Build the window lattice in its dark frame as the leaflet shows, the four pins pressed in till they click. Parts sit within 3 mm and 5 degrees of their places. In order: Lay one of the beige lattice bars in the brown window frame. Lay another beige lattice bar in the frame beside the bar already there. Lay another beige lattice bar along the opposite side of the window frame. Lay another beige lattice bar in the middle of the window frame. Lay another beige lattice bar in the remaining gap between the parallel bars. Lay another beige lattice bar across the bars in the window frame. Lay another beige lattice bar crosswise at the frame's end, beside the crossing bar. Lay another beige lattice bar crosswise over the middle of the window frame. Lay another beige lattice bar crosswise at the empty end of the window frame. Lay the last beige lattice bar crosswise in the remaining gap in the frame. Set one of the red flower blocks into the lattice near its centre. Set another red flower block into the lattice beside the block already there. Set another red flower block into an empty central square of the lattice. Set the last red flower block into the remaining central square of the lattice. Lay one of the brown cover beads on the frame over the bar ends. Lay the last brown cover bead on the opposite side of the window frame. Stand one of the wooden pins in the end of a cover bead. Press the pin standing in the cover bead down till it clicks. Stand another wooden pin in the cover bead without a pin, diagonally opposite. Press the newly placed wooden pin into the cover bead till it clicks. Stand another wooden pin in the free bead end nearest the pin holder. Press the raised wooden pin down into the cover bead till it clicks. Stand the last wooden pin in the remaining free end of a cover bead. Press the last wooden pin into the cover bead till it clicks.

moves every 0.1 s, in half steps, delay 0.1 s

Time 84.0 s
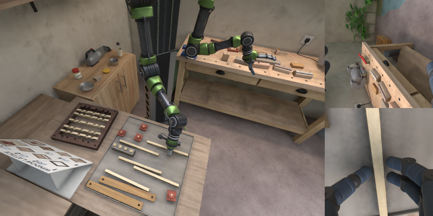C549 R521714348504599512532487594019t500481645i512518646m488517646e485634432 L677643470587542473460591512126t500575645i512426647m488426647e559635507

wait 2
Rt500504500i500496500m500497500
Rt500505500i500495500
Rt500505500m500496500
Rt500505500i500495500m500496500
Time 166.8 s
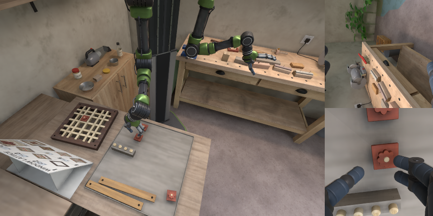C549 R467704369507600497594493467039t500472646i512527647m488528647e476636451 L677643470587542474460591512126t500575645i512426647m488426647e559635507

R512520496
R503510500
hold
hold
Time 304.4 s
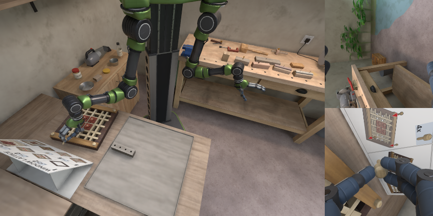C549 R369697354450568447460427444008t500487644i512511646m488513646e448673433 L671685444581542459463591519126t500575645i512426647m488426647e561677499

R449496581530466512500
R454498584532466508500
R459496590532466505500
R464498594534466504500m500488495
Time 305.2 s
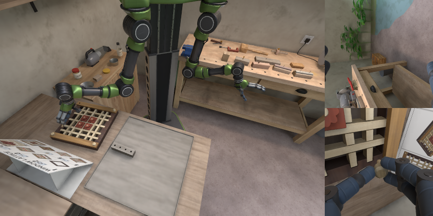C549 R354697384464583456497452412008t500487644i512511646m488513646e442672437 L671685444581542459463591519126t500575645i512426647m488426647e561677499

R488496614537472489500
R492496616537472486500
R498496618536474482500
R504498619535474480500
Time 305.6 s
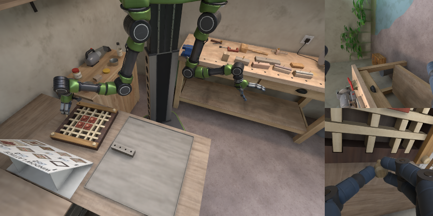C549 R352697404476592470512472405008t500487644i512511646m488513646e439671440 L671685444581542459463591519126t500575645i512426647m488426647e561677499

R509498615534478479500
R513500607531480478500
R513502591525484480500
R512506574519486482500
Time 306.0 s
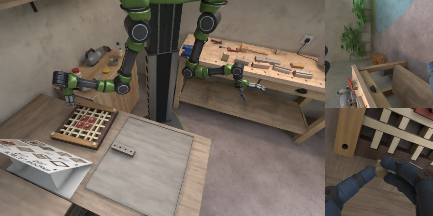C549 R353697424492599487523489403008t500487644i512511646m488513646e437671443 L671685444581542459463591519126t500575645i512426647m488426647e561677499

R509512551513492487500
R508514529508494494500
R504510515
R502504506
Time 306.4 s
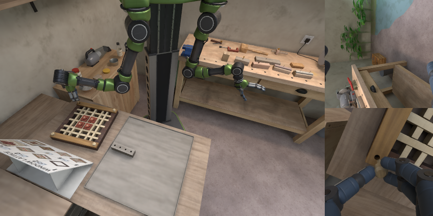C549 R355699435501600496529496404008t500487644i512511646m488513646e437671445 L671685444581542459463591519126t500575645i512426647m488426647e561677499

R501500502502500499500
hold
hold
Rt500511496i500489496
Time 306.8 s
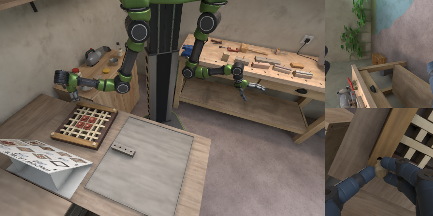C549 R355700435501600497529497404008t500487644i512511646m488513646e437671445 L671685444581542459463591519126t500575645i512426647m488426647e561677499

hold
R501498502498500501500
R501500502496500501500
R500502503494500499500
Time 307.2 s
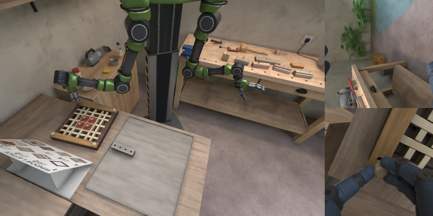C549 R355700435501600497529497404008t500487645i512510646m488512646e437671445 L671685444581542459463591519126t500575645i512426647m488426647e561677499

R500504503494500499500
R501508502
R501510502
R501512502
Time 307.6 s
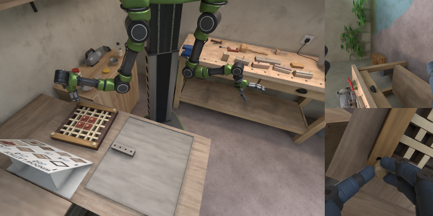C549 R355701435501600494529494405008t500487645i512510646m488512646e437671445 L671685444581542459463591519126t500575645i512426647m488426647e561677499

R500512500
R500512500
R500510500
R501510502
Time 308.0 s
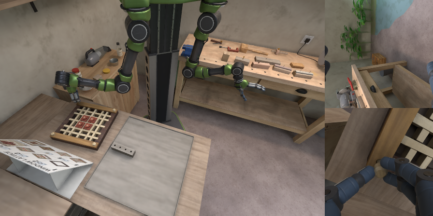C549 R355703435502600494529494405008t500487645i512510646m488512646e438672445 L671685444581542459463591519126t500575645i512426647m488426647e561677499

R501514502t500507497i500494497m500491496
R501516502t500509497i500493497m500490496
R501518502t500511496i500492496
R501516502t500513495i500491496m500489495
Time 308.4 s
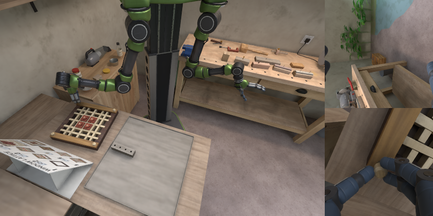C549 R355705435501600494529494405008t500486645i512510646m488512646e438672446 L671685444581542459463591519126t500575645i512426647m488426647e561677499

R501512502
Rt500512495
R500498500
hold
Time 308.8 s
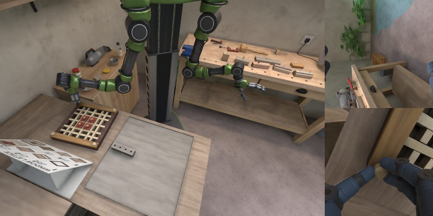C549 R355706435501600494529494405007t500487644i512510646m488512645e438672446 L671685444581542459463591519126t500575645i512426647m488426647e561677499

hold
hold
hold
hold
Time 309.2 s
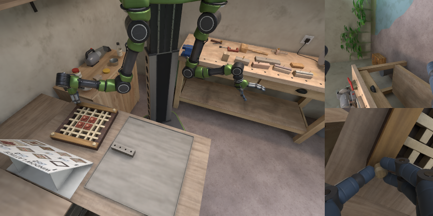C549 R355705435502600494529494405007t500487644i512510646m488512645e438672446 L671685444581542459463591519126t500575645i512426647m488426647e561677499

Rt500506498i500495498m500494498
R501498502t500499500i500499500m500499500
Rt500498500i500501500m500501500
Rt500497500i500503500m500503500
Rt500497500i500504500m500504500
Rt500495500i500508500m500506500
Ri500508500m500506500
Ri500506500m500503500
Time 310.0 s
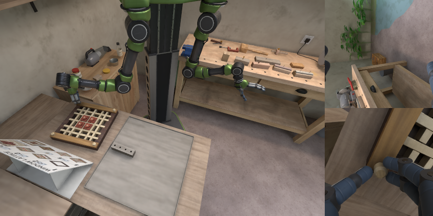C549 R355705435501600494529494405017t500482645i512515646m488517646e438672446 L671685444581542459463591519126t500575645i512426647m488426647e561677499

Rt500498501
Rm500500501
R501496502
R501492502
R501482502
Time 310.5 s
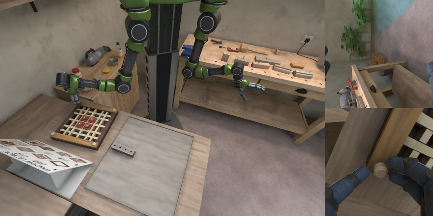C549 R355705435502600494529494405025t500479646i512521646m488520647e438672446 L671685444581542459463591519126t500575645i512426647m488426647e561677499

R501474502
R505472491
R509478470
R512488463
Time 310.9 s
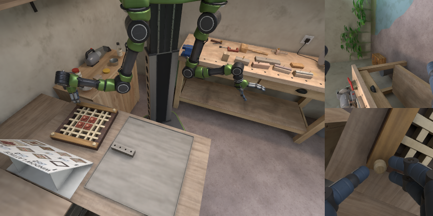C549 R355702435501600494529494405025t500479646i512521646m488520647e438672445 L671685444581542459463591519126t500575645i512426647m488426647e561677499

R507502474
R504512489
R502520499
R501526502
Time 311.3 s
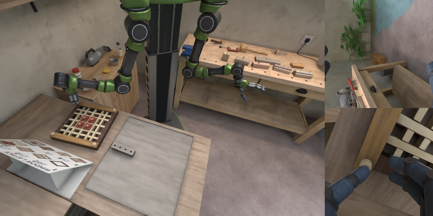C549 R356701430501600494529494405025t500479645i512521646m488520647e438671444 L671685444581542459463591519126t500575645i512426647m488426647e561677499

R500532500
R502532499t500497501
hold
R502516499t500496502
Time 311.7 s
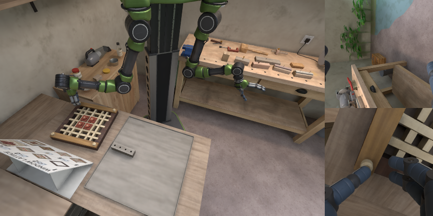C549 R356704430501600495529495405023t500480645i512521646m488520647e438672444 L671685444581542459463591519126t500575645i512426647m488426647e561677499

Rt500496502
hold
Rt500496502
R500506500t500485502i500509501m500509500
R500488500t500474501i500517500m500518499
R500462500497500502500t500470500
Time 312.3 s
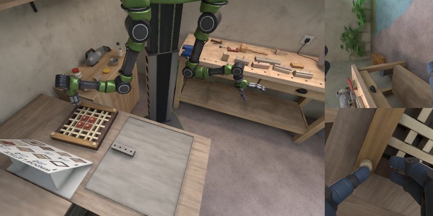C549 R356704430501600495529495405029t500478645i512524647m488524647e438672444 L671685444581542459463591519126t500575645i512426647m488426647e561677499

R501432502496500511500t500480500i500511500m500511500
R502418503494500522500t500499499
R508422504493500531500t500507500
R508436504491500537500
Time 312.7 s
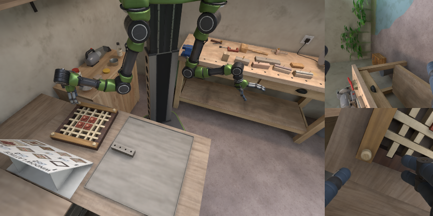C549 R356693430493599492530495405066t500455645i512538647m488538647e439672444 L671685444581541459463591519126t500575645i512426647m488426647e561677499

R507448502491500540500
R504460502491500540500t500502500
R504466502491500540500
R505474503491500537500
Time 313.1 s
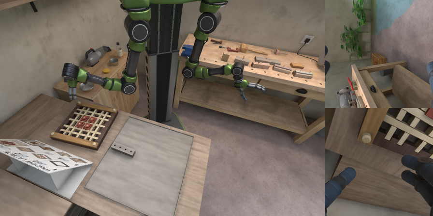C549 R356684430470595487531497405061t500460645i512538647m488538647e447674446 L671685444581542459463591519126t500575645i512426647m488426647e561677499

R504478502492500529500
R502486503497500512500
R498492501503500490500
R497498500504500476500
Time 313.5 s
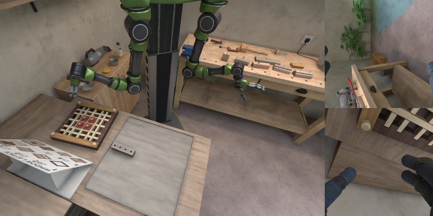C549 R357681430457589484531498405060t500461645i512538647m488538647e455676449 L671685444581542459463591519126t500575645i512426647m488426647e561677499

R496500501506500472500
R498500501506500478500
R500500503503500485500
R501498502501500492500
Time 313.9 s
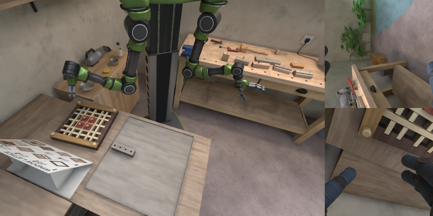C549 R356681430470594487531497405060t500461645i512538647m488538647e447674446 L671685444581541459463591519126t500575645i512426647m488426647e561677499

hold
hold
hold
hold
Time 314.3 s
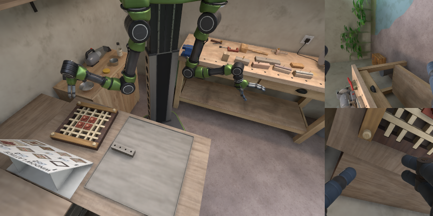C549 R356681430472595487531496405060t500461645i512538647m488538647e445674446 L671685444581542459463591519126t500575645i512426647m488426647e561677499

hold
hold
hold
hold
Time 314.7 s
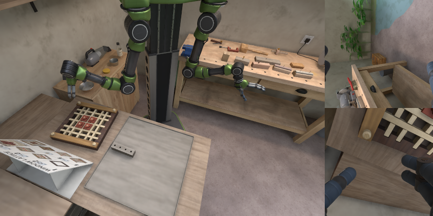C549 R356681430472595487531496405060t500461645i512538647m488538647e445674446 L671685444581542459463591519126t500575645i512426647m488426647e561677499

hold
hold
hold
hold
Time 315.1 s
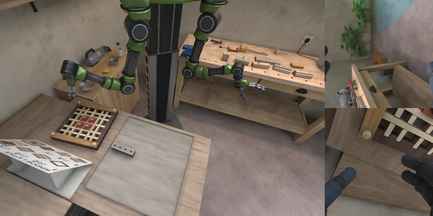C549 R356681430472595487531496405060t500461645i512538647m488538647e445674446 L671685444581542459463591519126t500575645i512426647m488426647e561677499

done
